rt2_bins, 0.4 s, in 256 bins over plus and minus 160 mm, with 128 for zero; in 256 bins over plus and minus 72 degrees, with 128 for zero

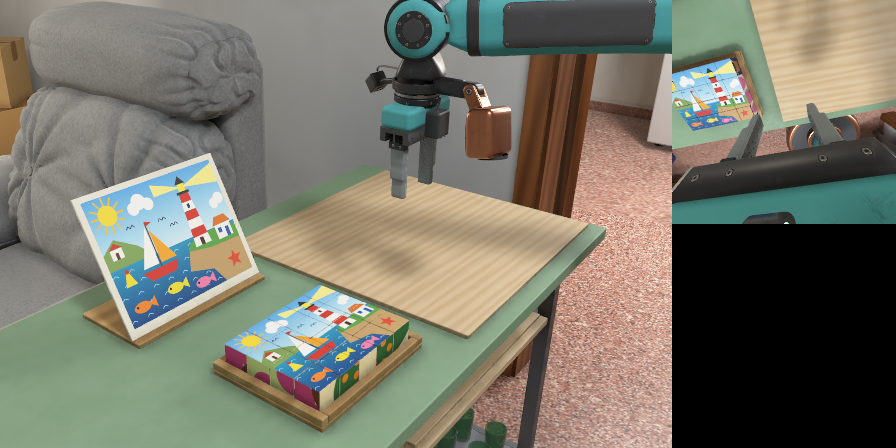R 614 193 206, 0 0 -100, 1 -100 0, 62. Camera 114 1014 577, 56 -72 -42, -79 -62 1

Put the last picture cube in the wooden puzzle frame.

1 128 128 128 128 128 128 111
